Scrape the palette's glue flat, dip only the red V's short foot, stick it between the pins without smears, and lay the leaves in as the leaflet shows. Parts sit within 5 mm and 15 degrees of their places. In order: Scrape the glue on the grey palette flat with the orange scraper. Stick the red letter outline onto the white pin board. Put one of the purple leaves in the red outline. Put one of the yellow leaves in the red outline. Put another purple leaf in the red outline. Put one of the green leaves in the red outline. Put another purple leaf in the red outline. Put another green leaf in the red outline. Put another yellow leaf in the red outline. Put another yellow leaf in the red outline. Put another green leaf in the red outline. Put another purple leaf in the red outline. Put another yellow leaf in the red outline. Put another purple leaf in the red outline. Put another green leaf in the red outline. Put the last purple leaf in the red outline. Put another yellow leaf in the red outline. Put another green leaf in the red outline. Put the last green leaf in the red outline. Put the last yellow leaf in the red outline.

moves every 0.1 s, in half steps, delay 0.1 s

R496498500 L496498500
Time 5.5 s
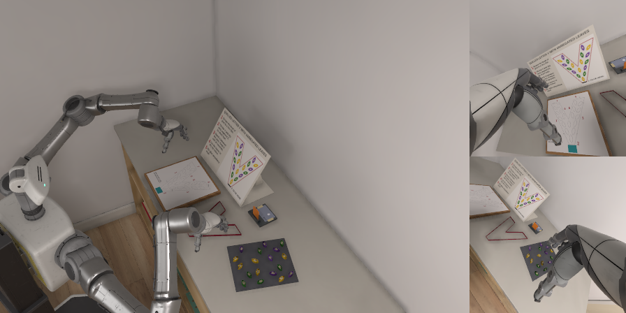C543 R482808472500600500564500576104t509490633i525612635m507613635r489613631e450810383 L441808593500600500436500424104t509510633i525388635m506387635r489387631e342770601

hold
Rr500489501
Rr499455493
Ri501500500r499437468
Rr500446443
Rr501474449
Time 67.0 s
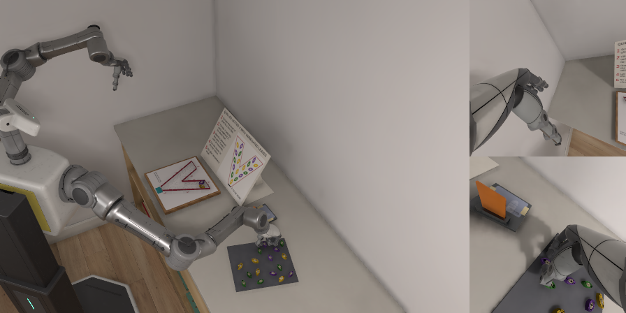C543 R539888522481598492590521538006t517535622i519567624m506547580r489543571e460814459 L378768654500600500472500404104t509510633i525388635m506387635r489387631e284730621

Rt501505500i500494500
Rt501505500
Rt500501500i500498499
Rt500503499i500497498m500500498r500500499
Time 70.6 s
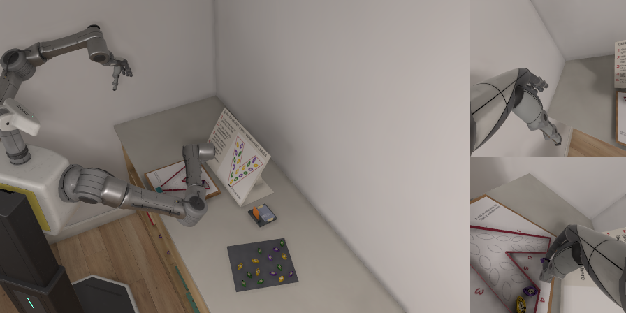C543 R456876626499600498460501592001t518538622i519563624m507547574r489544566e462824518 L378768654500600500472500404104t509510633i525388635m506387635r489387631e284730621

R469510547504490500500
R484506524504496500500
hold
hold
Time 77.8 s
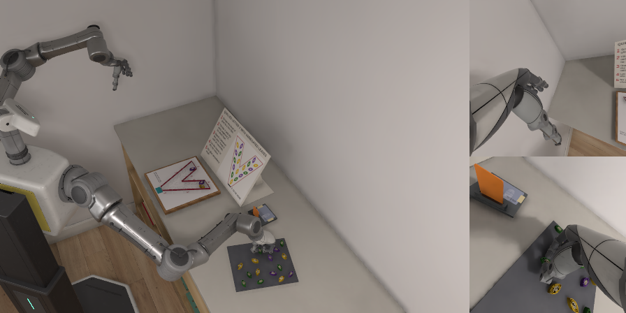C543 R534888513481598493592520533002t517537623i519563625m507547580r489543571e454817450 L378768654500600500472500404104t509510633i525388635m506387635r489387631e284730621

R496496498m500500497r500500497
R498492498t500504499i500496499m500500496r500500497
R498488500m500500497r500500497
R498478500
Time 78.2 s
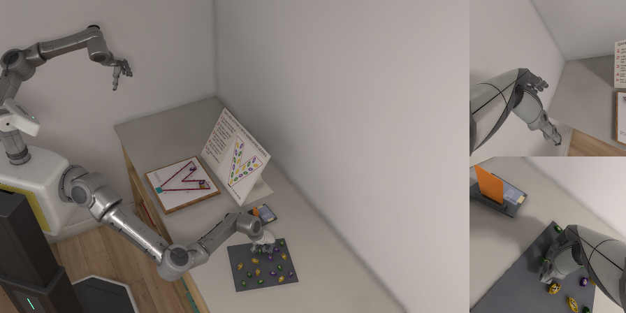C543 R534887513481598493592520533001t517537622i519562624m507547576r489544568e454816450 L378768654500600500472500404104t509510633i525388635m506387635r489387631e284730621

R494468502500498500500
R486456512502492500500m500501498r500501499
R475450530502486500500
R455454553504474498500
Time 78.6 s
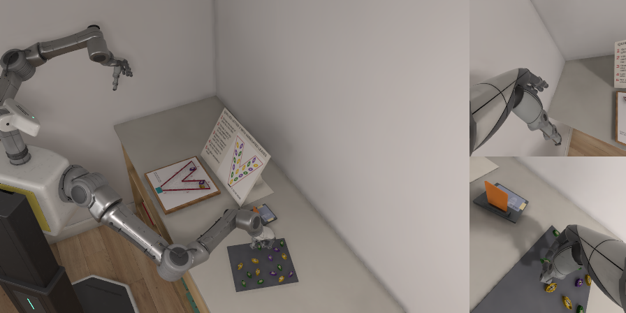C543 R531879516482598492590520538002t517537622i519562624m507548574r489544566e455812448 L378768654500600500472500404104t509510633i525388635m506387635r489387631e284730621

R439464573506464498500
R430476583506460498500
R428484587504458500500
R428488587506456500500
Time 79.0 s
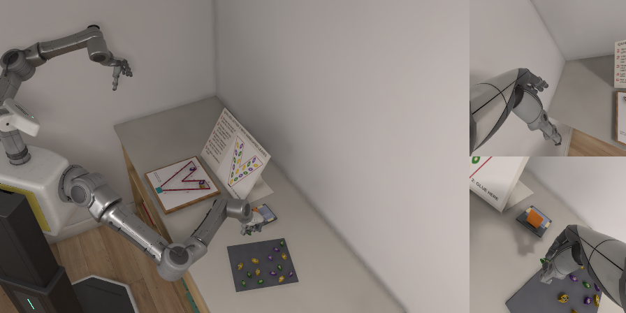C543 R518874532486599491577517562002t517537622i519562624m507548573r489544566e455811448 L378768654500600500472500404104t509510633i525388635m506387635r489387631e284730621

R428490587506456498500
R428492587506456498500
R428492587506454498500
R428494587506454500500
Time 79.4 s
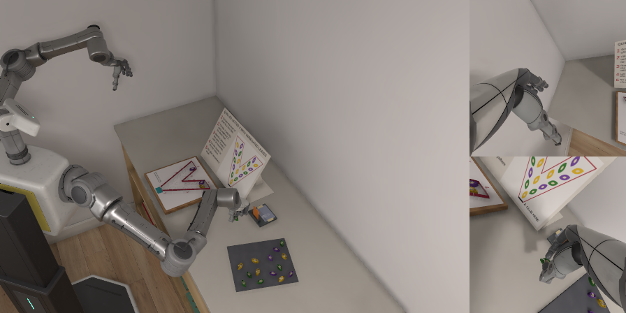C543 R504873550490599490553513583002t517537622i519562624m507548573r489544566e458811453 L378768654500600500472500404104t509510633i525388635m506387635r489387631e284730621

R428494589508454500500
R428494587508454500500
R426496587506454500500
R428496587506454498500
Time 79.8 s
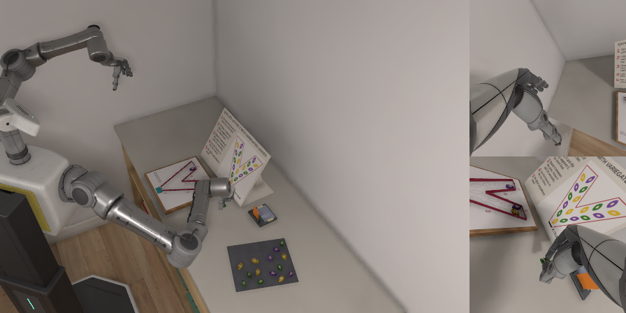C543 R489872568494599491523510597002t517537622i519562624m507548573r489544566e463812463 L378768654500600500472500404104t509510633i525388635m506387635r489387631e284730621

R428496587508454498500
R428496587508452500500
R428498587508452500500
R428498587508452500500
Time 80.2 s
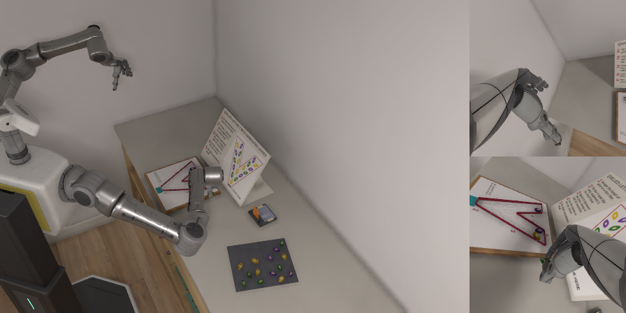C543 R474872586498600494490505599002t517537622i519562624m507548573r489544566e466814478 L378768654500600500472500404104t509510633i525388635m506387635r489387631e284730621

R428502587508452500500
R430504583508454500500
R437510577506456498500
R451516557506466498500
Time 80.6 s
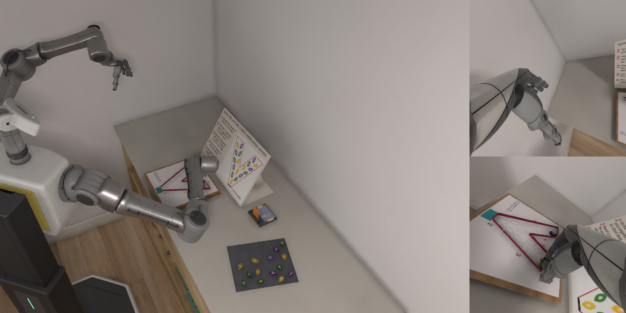C543 R460874603500600498457502590002t517537622i519562624m507548573r489544566e466819495 L378768654500600500472500404104t509510633i525388635m506387635r489387631e284730621

R467520537506478500500
R484512516
hold
R498496498500500500500
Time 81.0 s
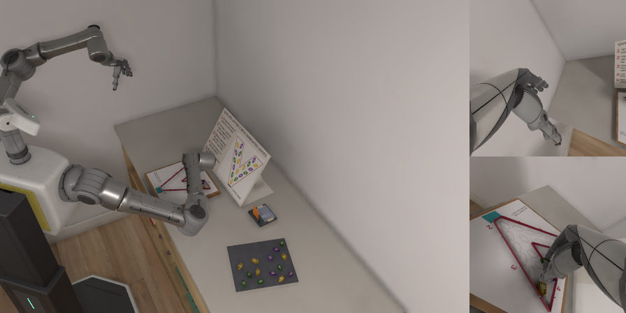C543 R456877609499600500449500586002t517537622i519562624m507548573r489544566e465821501 L378768654500600500472500404104t509510633i525388635m506387635r489387631e284730621

R498498498
hold
R498504500500502500500
R496510498
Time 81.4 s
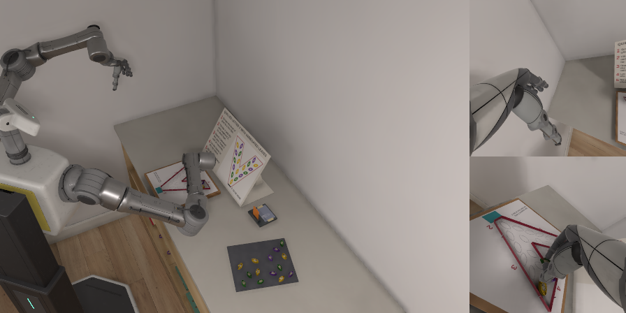C543 R456878609499600500449500586002t517537622i519562624m507548573r489544566e465822501 L378768654500600500472500404104t509510633i525388635m506387635r489387631e284730621

R496516498500502498500
R498518498
R498516498
R498510498
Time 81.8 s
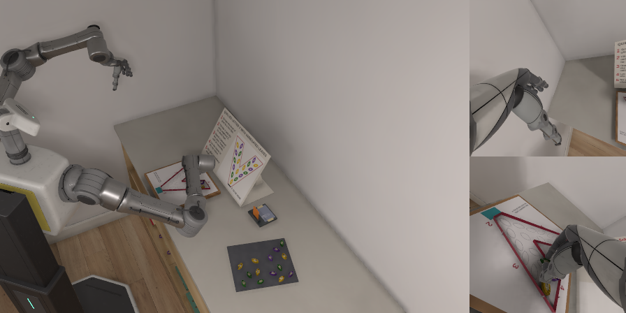C543 R456882608500600500450500586002t517537622i519562624m507548573r489544566e464824501 L378768654500600500472500404104t509510633i525388635m506387635r489387631e284730621

R498504498
hold
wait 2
Rt500502499i500499499
R498494500t500499500i500499500
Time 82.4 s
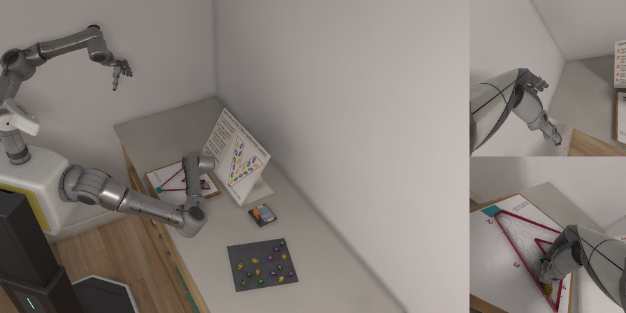C543 R456882608500600500450500586002t517537622i519562624m507548573r489544566e463824501 L378768654500600500472500404104t509510633i525388635m506387635r489387631e284730621

R498490500i500501500
R498486498t500499500
R498478498t500499500i500502500
R500470496500502500500t499497500i499504500m500500501r500500501
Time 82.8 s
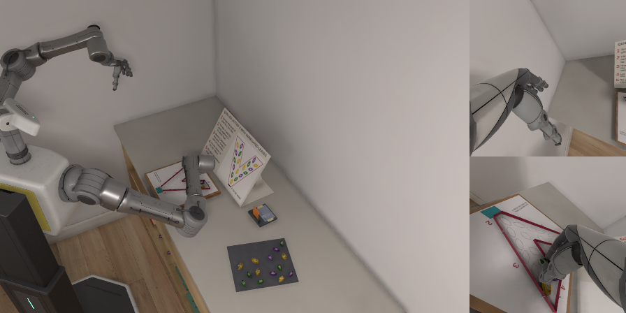C543 R456881608500600500450500586003t517536622i519563624m507548573r489544566e464823501 L378768654500600500472500404104t509510633i525388635m506387635r489387631e284730621

R510468482494512500500t499494500i499507500m500499503r500499503
R527474462486522498500t499491500i499510500m500498504r500499504
R547484441480534498500t499492500i499509500m500499504r500499504
R559490423476544500500t499496500
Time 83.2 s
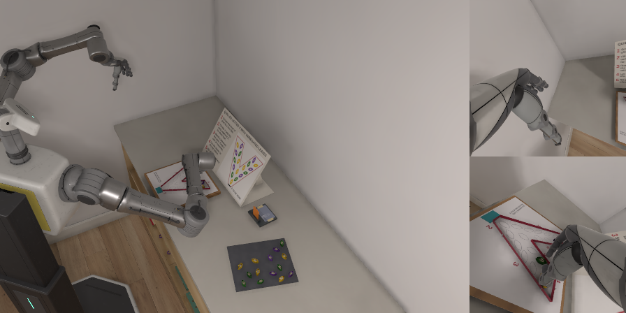C543 R460875603501600493460506591014t516529622i518572624m507546577r489543569e467818496 L378768654500600500472500404104t509510633i525388635m506387635r489387631e284730621

R568492415476552502500m500501503
R570494413478552502500r500500501
R570496413480552502500
R572498413480552504500
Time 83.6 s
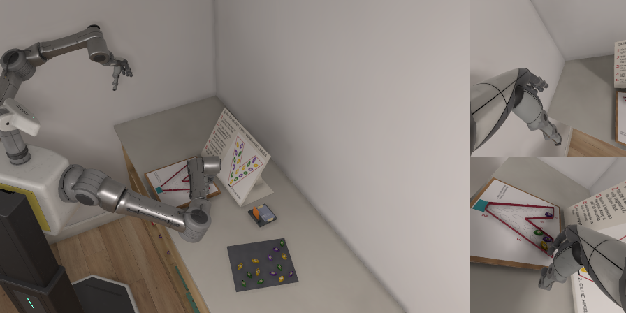C543 R475874585494597478494522597018t516526622i517575624m507547580r489543571e469810484 L378768654500600500472500404104t509510633i525388635m506387635r489387631e284730621

R574500413484554506500
R574500413486554506500e497480456
R574500411488552504500
R572500409490552504500
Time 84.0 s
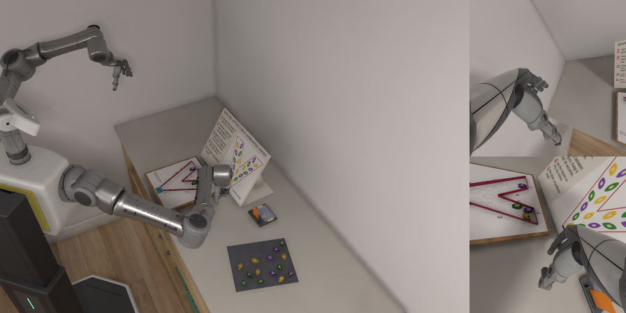C543 R490874568480594473530533590019t516526622i517575624m507547580r489543571e469805473 L378768654500600500472500404104t509510633i525388635m506387635r489387631e284730621

R574500409492554504500
R574502409494554504500
R572502409494554504500
R572502409496554502500
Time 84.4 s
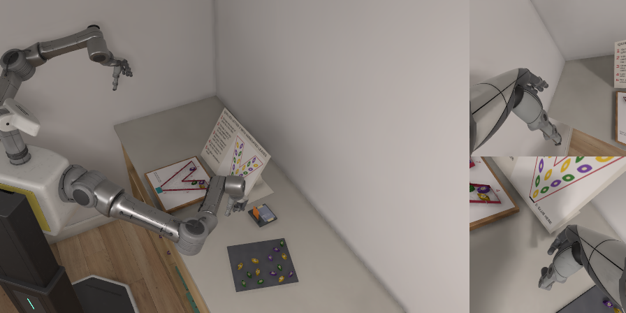C543 R506875549467592478561538570018t516526622i517575624m507547580r489543571e467801464 L378768654500600500472500404104t509510633i525388635m506387635r489387631e284730621

R572502409496554500500
R572502409498554500500
R572502409498554498500
R572502409498554496500
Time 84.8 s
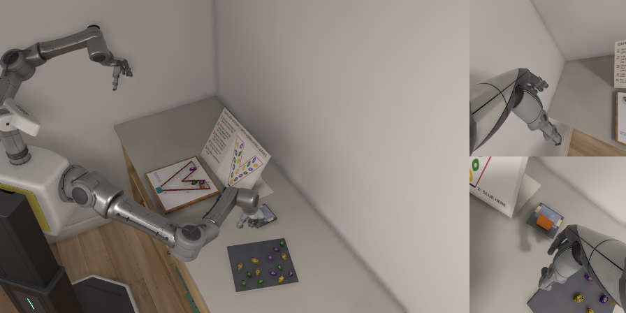C543 R522876531459591492582541540019t516526622i517575624m507547580r489543571e465799457 L378768654500600500472500404104t509510633i525388635m506387635r489387631e284730621

R570504409496556494500
R570504411496556494500
R570506411496556492500
R570504413494556490500
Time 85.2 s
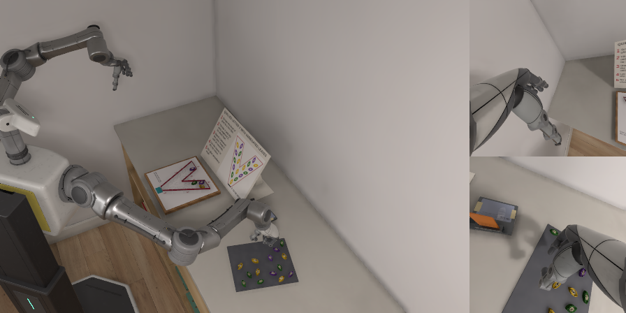C543 R537877514461592507592538504019t516526622i517575624m507547580r489543571e463800455 L378768654500600500472500404104t509510633i525388635m506387635r489387631e284730621

R570504413490556488500
R570506413488556488500
R568508417488554486500
R561510425486550486500
